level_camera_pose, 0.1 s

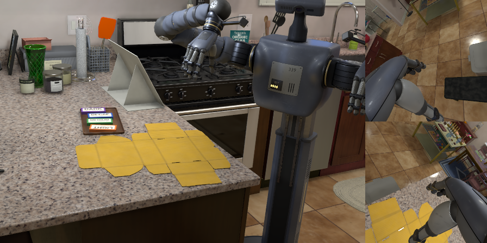R 90 378 1476, 0 100 0, -57 0 -82, 96, tips 15 -12 123, 21 106 124, 4 106 125, -13 107 122, -28 104 102. L 517 381 1228, 0 100 0, 57 0 82, 96, tips 15 12 123, 21 -106 124, 4 -106 125, -13 -107 122, -28 -104 102. Base. Camera 735, 2 35 94, 100 -6 0
R523594619500600500443500418096t500500500i500500500m500500500r500500500l500500500 L629595557500600500557500582096t500500500i500500500m500500500r500500500l500500500 B500500500

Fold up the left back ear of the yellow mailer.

B496500427
